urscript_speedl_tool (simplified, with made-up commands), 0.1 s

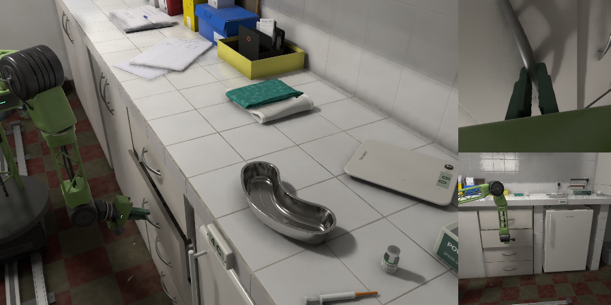R -294 994 1097, 79 46 40, -41 89 -21, 11. Base. Camera 1059, 0 55 83, 100 1 0

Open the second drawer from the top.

speedl(in_tool([-0.001, 0.069, -0.130, 0.00, 0.00, 0.00]), a=5)
rq_move(255)
set_base([0.000, 0.000, 0.00])
